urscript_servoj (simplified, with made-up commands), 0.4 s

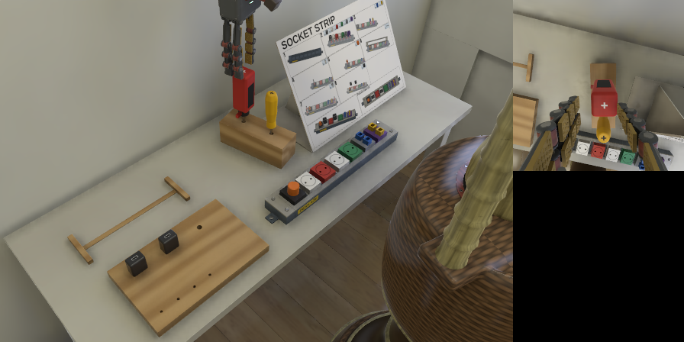R joints -24 20 28 81 1 51 -9, 596 256 257, -2 1 -100, 54 -84 -2, 53. Torso joints 260. Base. Camera -268 649 879, 62 -31 -72, -44 -90 0
servoj([-0.4167, 0.3573, 0.4844, 1.4178, 0.0220, 0.8905, -0.1649])
rq_move(152)
set_torso([0.260])
set_base([0.000, 0.000, 0.0000])

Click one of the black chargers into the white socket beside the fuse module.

servoj([-0.5480, 0.3100, 0.4934, 1.4618, 0.0147, 0.8864, -0.2945])
set_base([0.000, 0.000, -0.0002])
